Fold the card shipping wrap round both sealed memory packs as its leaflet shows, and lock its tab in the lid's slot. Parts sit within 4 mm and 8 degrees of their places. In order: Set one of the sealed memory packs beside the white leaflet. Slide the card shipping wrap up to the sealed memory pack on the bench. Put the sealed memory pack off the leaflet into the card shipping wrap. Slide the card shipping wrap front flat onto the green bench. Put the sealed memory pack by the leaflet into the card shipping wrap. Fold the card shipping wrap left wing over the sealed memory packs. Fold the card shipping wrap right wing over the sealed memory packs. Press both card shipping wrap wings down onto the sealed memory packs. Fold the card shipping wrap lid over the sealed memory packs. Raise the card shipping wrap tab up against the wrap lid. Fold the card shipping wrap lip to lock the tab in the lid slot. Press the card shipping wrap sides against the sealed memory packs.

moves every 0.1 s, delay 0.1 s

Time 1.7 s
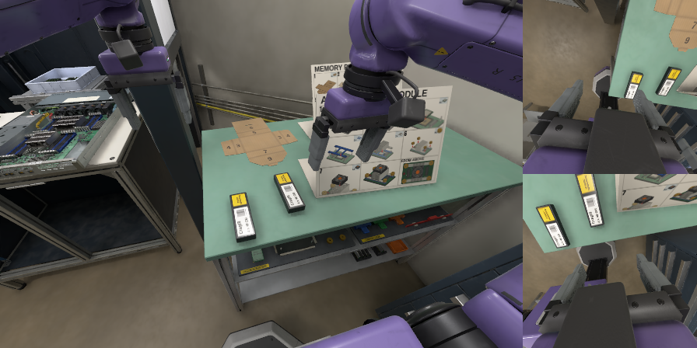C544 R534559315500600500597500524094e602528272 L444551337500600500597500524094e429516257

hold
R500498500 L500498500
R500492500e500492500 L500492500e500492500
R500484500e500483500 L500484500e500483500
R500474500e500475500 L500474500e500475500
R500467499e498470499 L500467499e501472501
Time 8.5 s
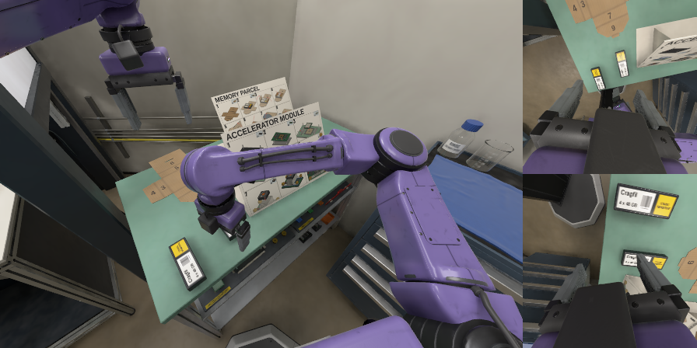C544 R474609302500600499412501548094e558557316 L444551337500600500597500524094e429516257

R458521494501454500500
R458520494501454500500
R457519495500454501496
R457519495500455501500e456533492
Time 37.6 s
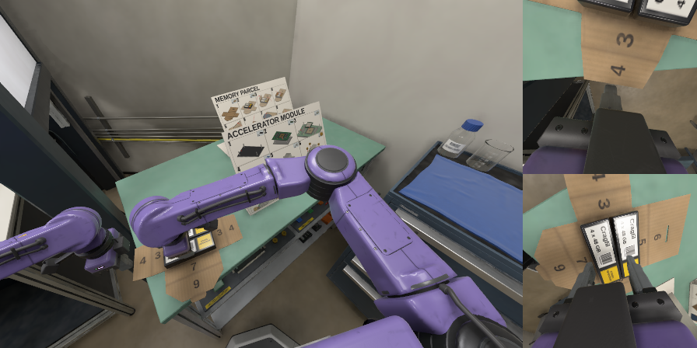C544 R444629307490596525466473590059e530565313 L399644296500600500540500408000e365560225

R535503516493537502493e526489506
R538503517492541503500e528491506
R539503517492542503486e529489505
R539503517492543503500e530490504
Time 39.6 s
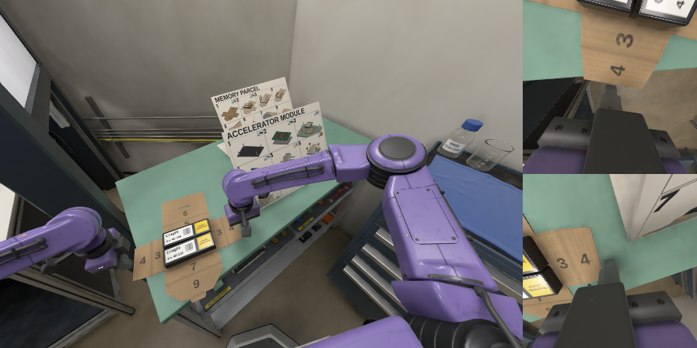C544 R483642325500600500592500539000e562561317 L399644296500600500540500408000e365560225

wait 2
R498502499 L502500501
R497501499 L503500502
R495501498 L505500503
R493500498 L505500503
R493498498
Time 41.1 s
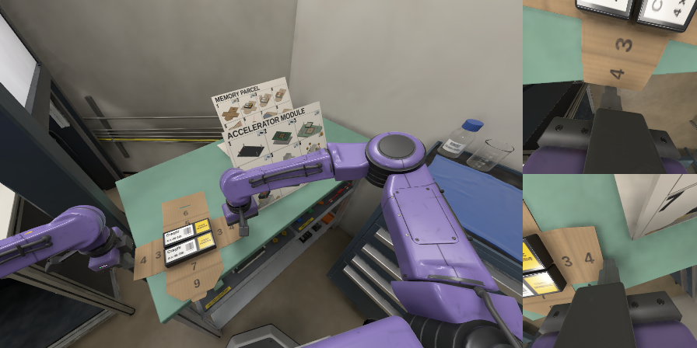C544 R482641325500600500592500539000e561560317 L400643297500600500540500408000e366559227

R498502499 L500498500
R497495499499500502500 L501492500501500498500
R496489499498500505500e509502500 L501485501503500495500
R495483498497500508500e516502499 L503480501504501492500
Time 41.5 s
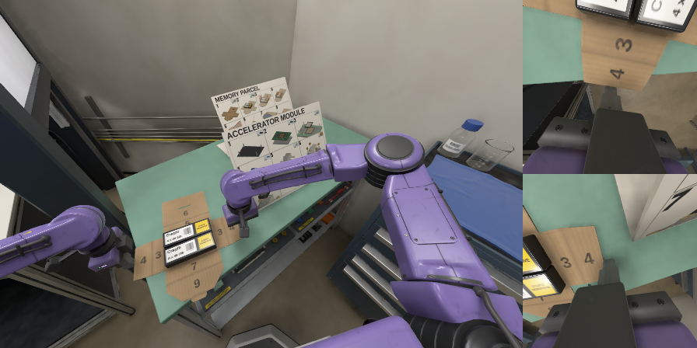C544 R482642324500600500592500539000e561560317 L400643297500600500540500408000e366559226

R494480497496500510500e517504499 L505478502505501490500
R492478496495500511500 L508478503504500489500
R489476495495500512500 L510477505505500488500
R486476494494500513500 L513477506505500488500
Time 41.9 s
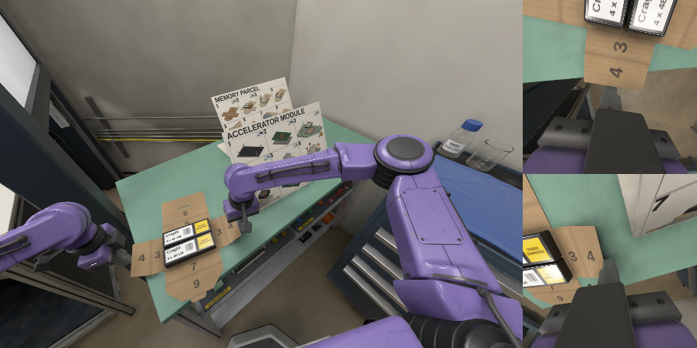C544 R480637324491600496592509539000e566561316 L401637297509599504539500408000e364562220

R483477493495500513500 L516479507505500488500
R481483492496500510500 L518484508504500491500
R480490491 L519491509
R480495491e485502503 L520495509
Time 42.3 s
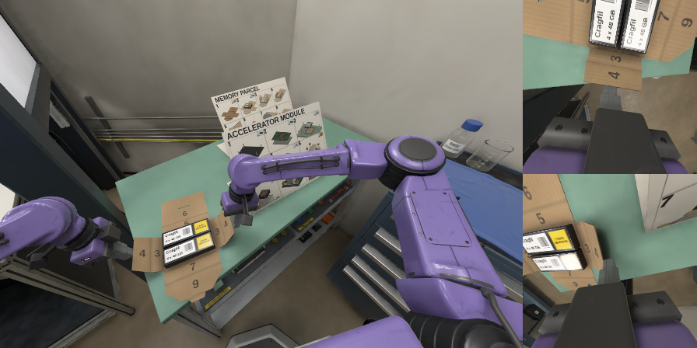C544 R475629322478597491589524538000e569561316 L406630299522597509539500408000e364564217

R479498491 L520498509
R478498491 L522498509
R476499490 L525497510
R474499488 L527497511
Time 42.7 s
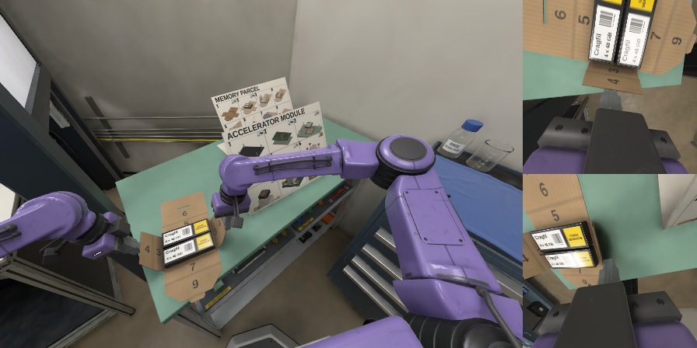C544 R469628319476597490589526538000e564561317 L412629302523597510539500408000e365559222

R473499488 L527497511
R477500490501500502500 L523499510500500498500
R482502492502500503500e488504501 L519502508500500496500
R486503494503501504500 L516503507500500494500
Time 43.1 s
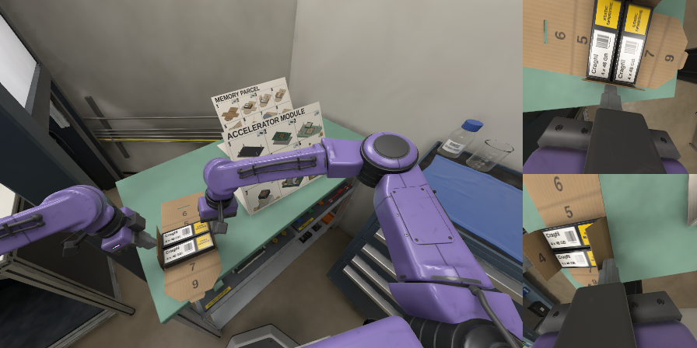C544 R461628316476597490589526538000e556560317 L421628305524597510539500408000e368553229

R487503494503501505500 L515504506499500494500
R488504495506501505500 L513504505498501493500
R489504495509501505500 L510506504496501492500
R491505496512502505500 L509507504495501490500
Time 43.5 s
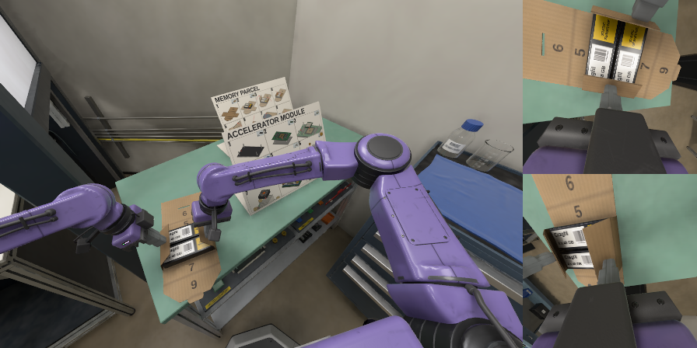C544 R456629314472596494588528538000e554561317 L426629308529595509539496408000e369552233

R492506495513502504500 L507508503494501490500
R493506496516503503500e490487496 L506506503494502491500
R494506497519503502500e486485495 L504504502493502491500
R495506497521503502500 L503504501492502491500
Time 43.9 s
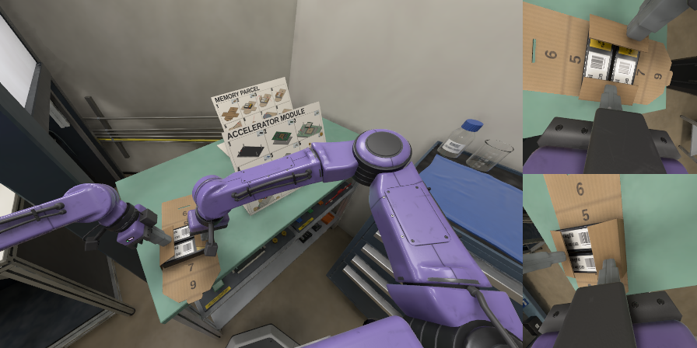C544 R454631313468594508588527540000e552558316 L428631309539592502537487408000e369554237

R495505497522503502500 L502504501492501491500
R494503496522504502500 L502503501493501492500
R492501494522504503517 L501502501494501493500
R490499493520503503500e468486487 L500501501495502494500
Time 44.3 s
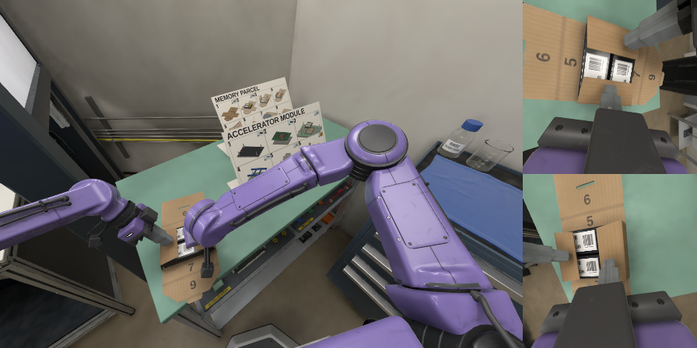C544 R452632312466589532589519542000e545552314 L429632309548588493533475409000e370556240

R489498494518503502530e468490487 L500500501495501494500
R489498494514502501500
R488499495510502500517 L500500501498500498500
R488498495506501500500
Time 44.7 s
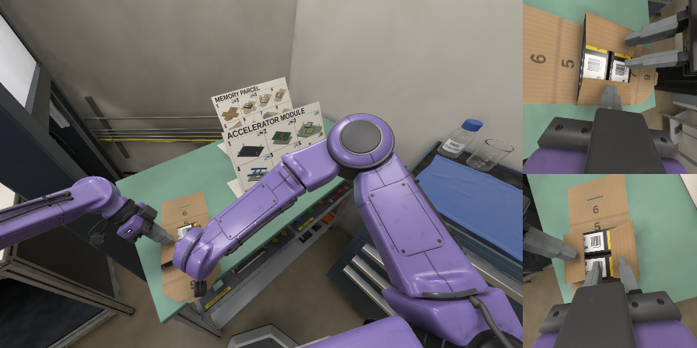C544 R448631310466579551590512542033e535547310 L429631309554583488530468410000e370557243

R488499495503501500517
R488499495501501499500
R489500495501501498517
R492502497502502494500
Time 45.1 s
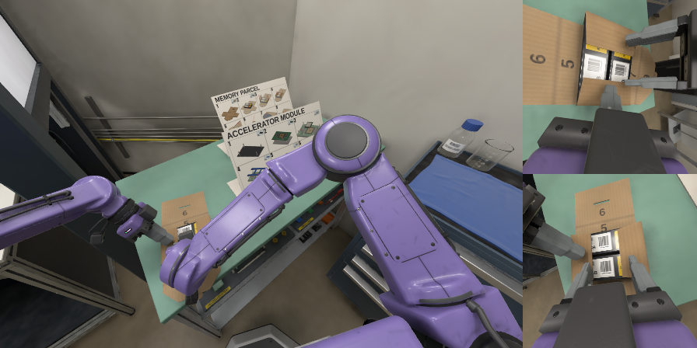C544 R445631308466576556590509542067e529546307 L429631309554583487530467410000e370557243

R495504499503503492500 L499500501
R498506500503503493500 L498492504499497502500
R500507500e489504496 L496485511498491503500
L493487525496480507500
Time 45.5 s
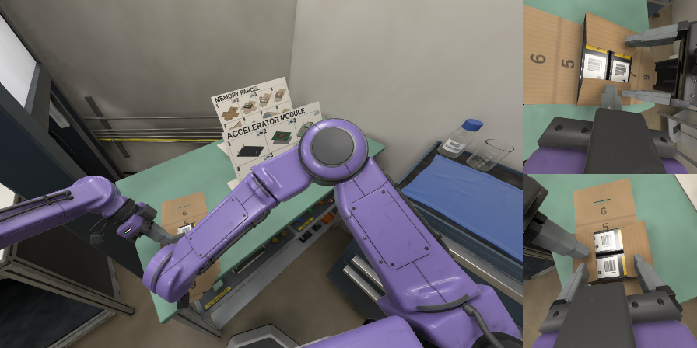C544 R443632307474577558592502539084e523546304 L429631309554583487530467410000e370557243

L489495538493470511500e512484516
L485503547491463514500
L483507551491459515500
L482508551491458515500
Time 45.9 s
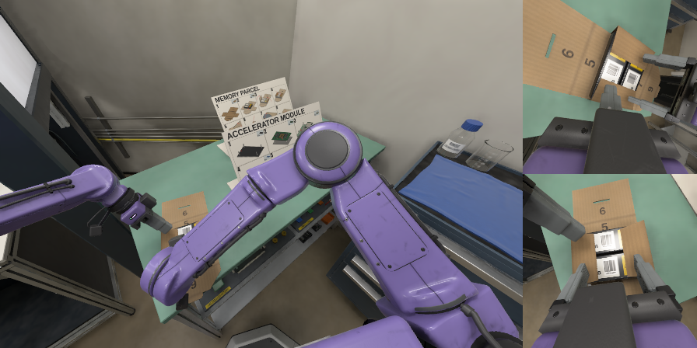C544 R442633307475576560592500539084e522547303 L426629319547588495556466424000e374553247

L482508551492457516500
L482507551491457516500
L482507551491457516500
L481507550491458516500e546495542
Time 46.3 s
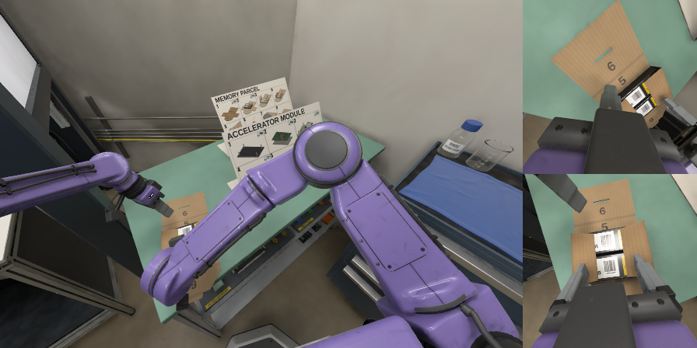C544 R442633307475576560592500539084e522547303 L420632335532595504588472462000e384546258

L481508549491458516500e549504543
L481508548492458516500e549514543
L483509546492459515500
L487515536494468512500
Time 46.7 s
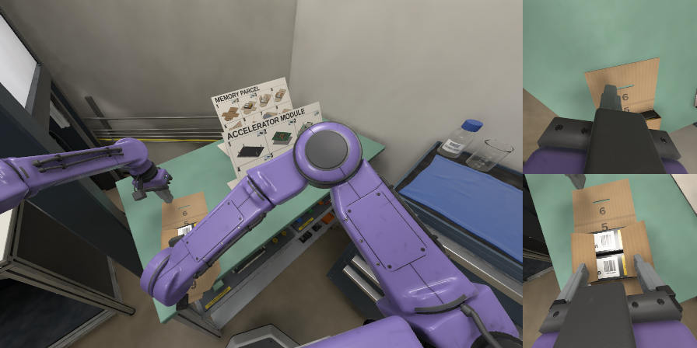C544 R442633307475576560592500539084e522547303 L414634351513599504599487509000e399546272

L492521525496478509500
L496525512
L498522505
L499515501
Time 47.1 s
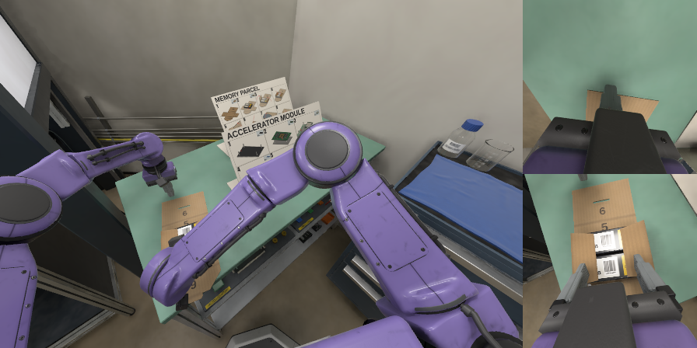C544 R442633307475576560592500539084e522547303 L411639360501600500592499538000e410555282

hold
L500503500
hold
hold
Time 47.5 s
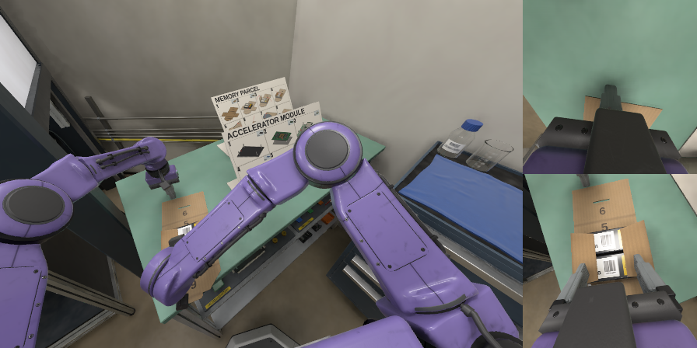C544 R442633307475576560592500539084e522547303 L410643361500600500592500539000e411557283

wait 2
L501501499
L502501497500501500500
L503501495500502500500
L504500494
L503498495
L502496497
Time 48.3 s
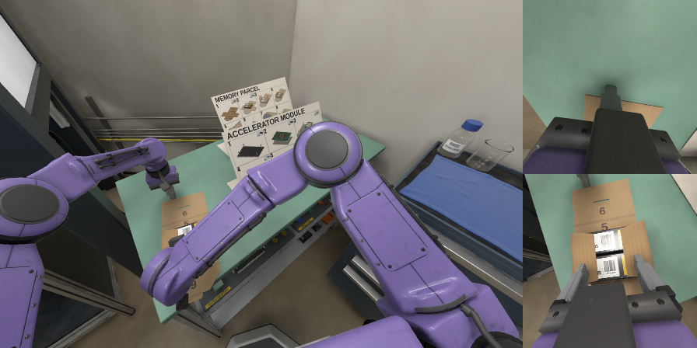C544 R442633307475576560592500539084e522547303 L411643360500600500593500538000e410555282

L502494498
L501494499
L500497501499501499500
L499501503
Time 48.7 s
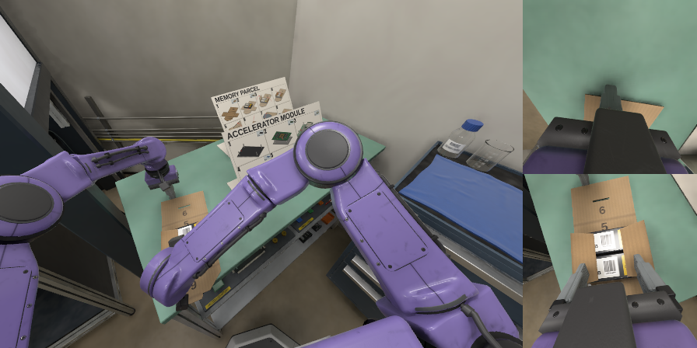C544 R443633307475576560592500539084e522547303 L411641359499600501593500537000e410554281

L499505504
L499507503
L501506500
L502502496
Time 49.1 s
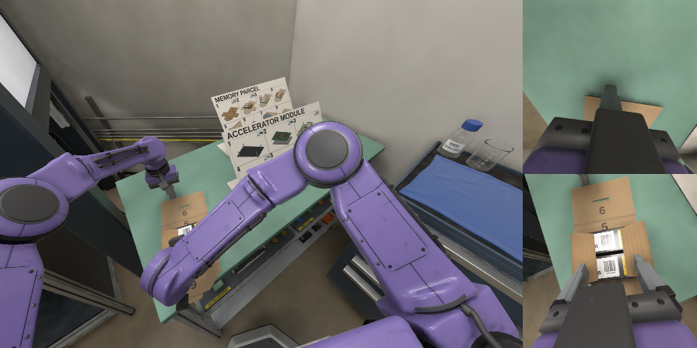C544 R443633307475576560592500539084e522547303 L411642360500600500593500537000e411556282

L502495496499500500500
L501488496498500500500
L501482496497500499500
L502477495496500499500
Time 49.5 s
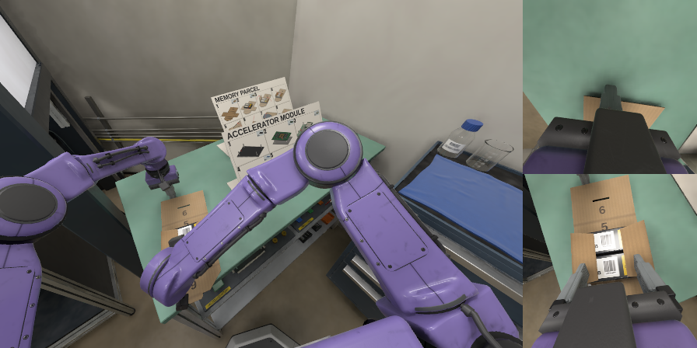C544 R443633307475576560592500539084e522547303 L411641359500600500593500537000e410555282

R500503501 L503473493496500498500
L504470491495500498500
L505468488495500498500
L506468485494500498500
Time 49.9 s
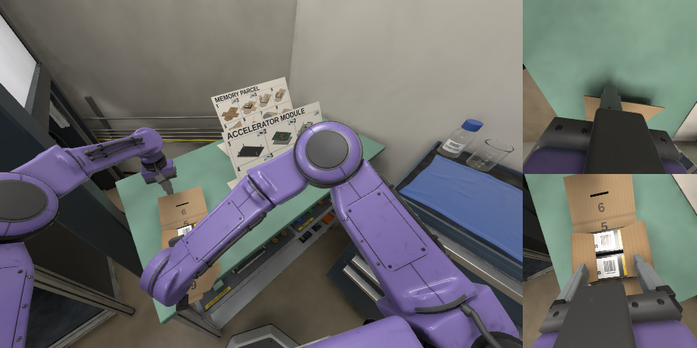C544 R443633307475576559592500539084e522547303 L412633358502600496593500537000e411551280

L507467482494500498500
L508468479494500497500
L510468475494500497500e493478485
L511471473493500497500e493479484
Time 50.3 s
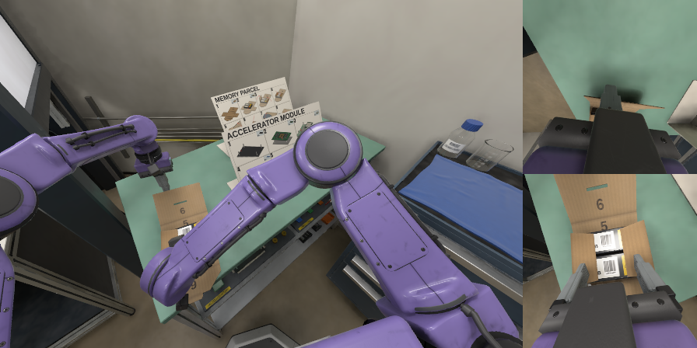C544 R442633307475576560592500539084e522547303 L414623352504599490593500537000e410545277

L508480479
L504489488
hold
hold
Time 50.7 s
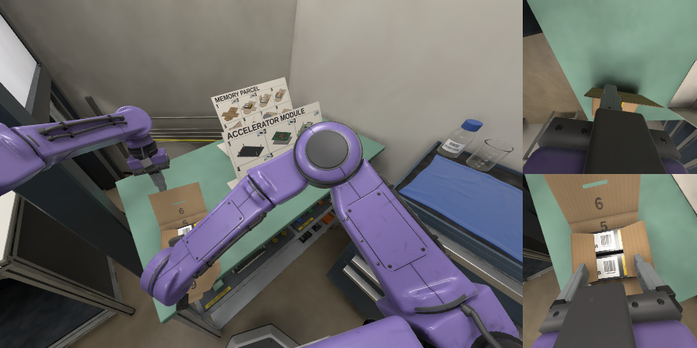C544 R442633307475576560592500539084e522547304 L417615345506599485593500537000e408539273

hold
hold
hold
L505504488500507497500
L510507476500513493500
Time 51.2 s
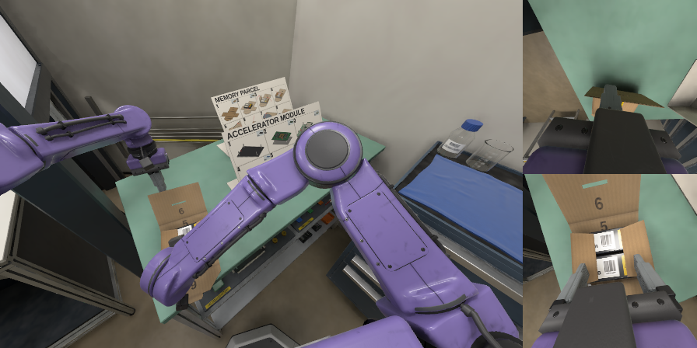C544 R443633307475576560592500539084e522547303 L417615345506599484593500537000e408539273

L514509465500519490500
L515509461499521489500
L515510461499522489500
L513513461499522489500e473500479
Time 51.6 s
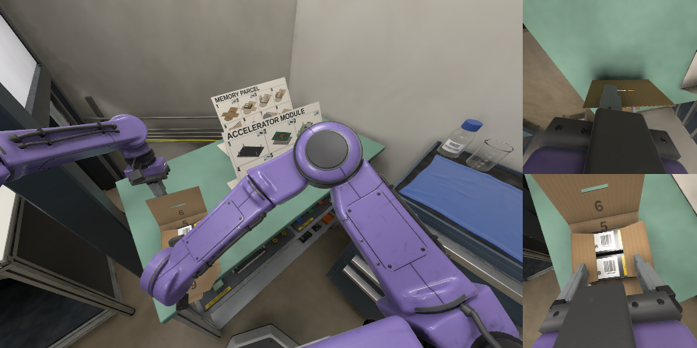C544 R442633307475576560592500539084e522547304 L421617335513598482598491518000e402536267

L511512468501523489500e473505481
L508509477504523489500
L506509484506523489500
L506510487507523489500
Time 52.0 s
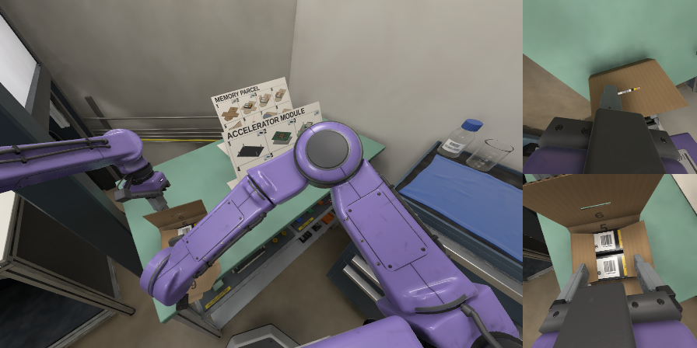C544 R443632307475576560592500539084e522547304 L425620325519596480597479492000e394536261

L505510488508523490500
L504510488508523490500
L503509488508523491500
L504509489509523490500
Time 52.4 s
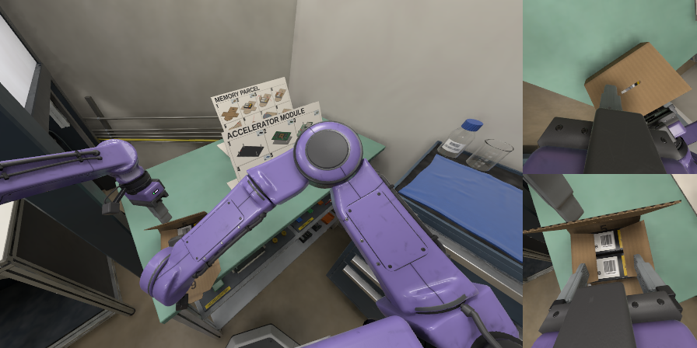C544 R442632307475576560592500539084e522547303 L426623321526595483589470466000e387539257

L504509490509522491500
L503511491510522491500
L502510492510521491500e481519488
R500502499499500499500 L502511493510521491500
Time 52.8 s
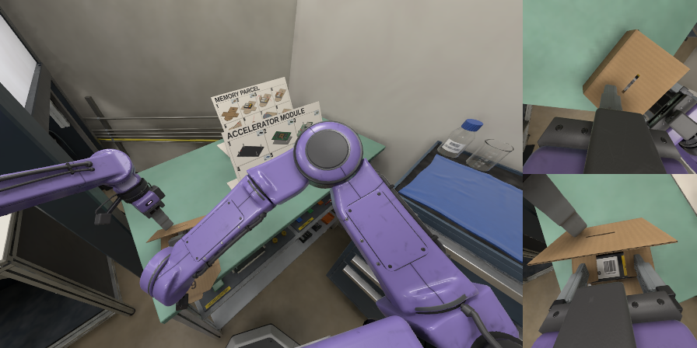C544 R442632307475576560592500539084e522547304 L428625318532594486574466442000e381544253

R500498492497501499500 L502509494509521492500
R502494482493502497500 L501508496509520493500
R507491469487502495500e504495500 L501508497509520494500
R512491461482501493500e508497503 L501508497510520494500
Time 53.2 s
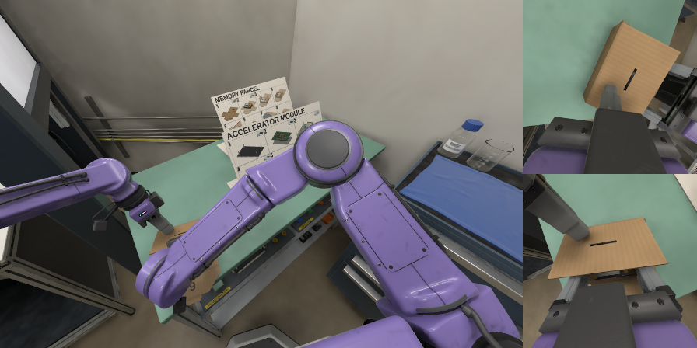C544 R443632304477579557593500538084e522546303 L428628315537592487555467424000e377550250

R516497457480501492500e509502506 L501508497510520495500
R517504456479500492500e507505506 L500508498509518495500
R518509455480500492500e504508506 L500508499507513497500
R518510455480500492476e503510507 L500508500
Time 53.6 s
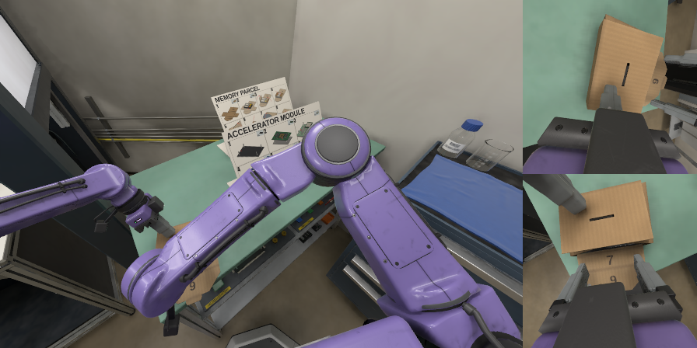C544 R448631291484591539593500537084e524546304 L429630315540591489536473410000e374554248

R518510454480500492500e502511507 L500506501
R518510456479500492461e501513507
R516513461480500492500e500517508 L500503501
R513516469481500492476e500521509
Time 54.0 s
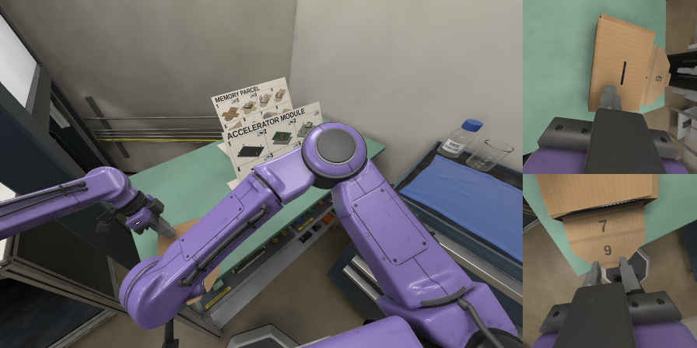C544 R453634276492598518593500537036e524549306 L429632315540591489531475408000e373555248

R508520481485500493500e499524509
R504521491488500495488
R501520498
R500517500
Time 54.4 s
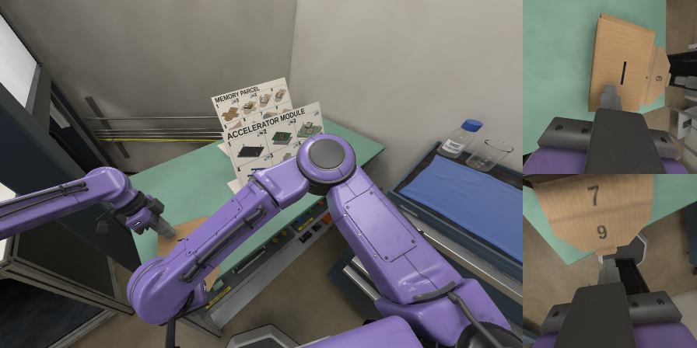C544 R456640270500600502593500537000e524556309 L429632315540591490531475408000e373555248

hold
R500506500
hold
hold
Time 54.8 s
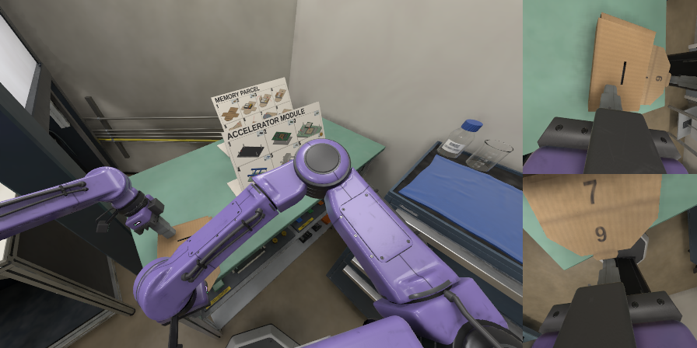C544 R456644270500600500593500537000e524559309 L429632315540591490531475408000e373555248

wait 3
R498500502
R497500504500501500500
R496500505
R496500506
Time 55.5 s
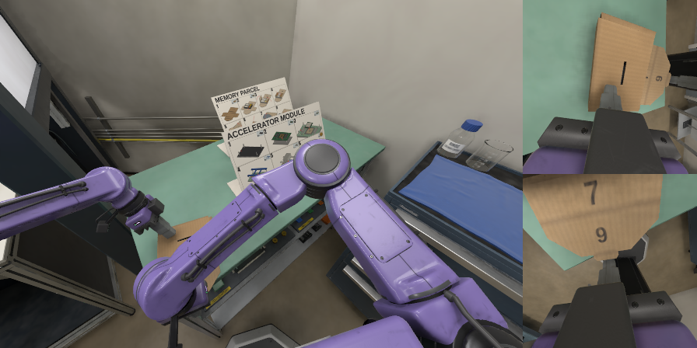C544 R456644270500600500593500537000e523559309 L429632315540591490531475408000e373555248

R497500504500501500500
hold
R498498503
R499494503
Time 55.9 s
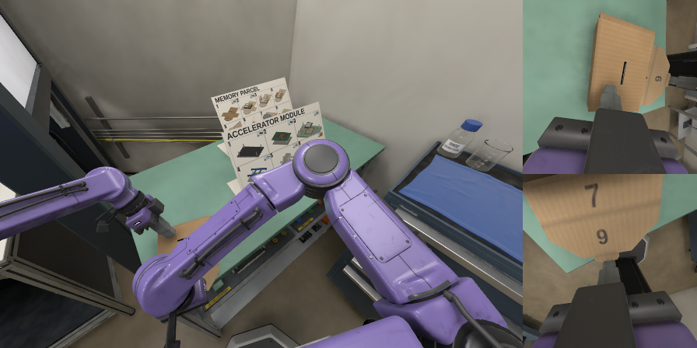C544 R455644271500600500593500536000e523559309 L428632315540591490531476408000e373555248

R499490503502500501500
R499487503503500501500e503492499
R498483504505500502500e502488497
R498479505506500503500e503485496
